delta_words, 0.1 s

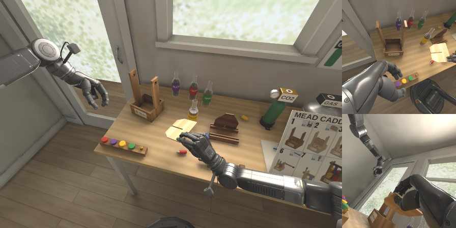R 42 493 333, -73 24 64, -23 -97 11, 0, tips 16 40 123, 25 54 125, 6 54 125, -10 43 56, -22 42 51. L -276 378 417, 35 77 -54, -29 -46 -84, 32, tips 15 -23 124, 24 -70 125, 6 -70 125, -10 -40 66, -22 -39 59. Base. Head -5 46. Camera 656, 0 72 69, 100 0 0

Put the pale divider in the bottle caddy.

R right 9 up 24 near 4 tipaway 5 ccw 8 tipleft 2t502523489i495486493m499487493r500500500l501499501 L right 29 down 7 away 3 tipnear 8 ccw 6 tipright 3 open 1t500500500i500500500m500500500r500500500l500500499 B500500500
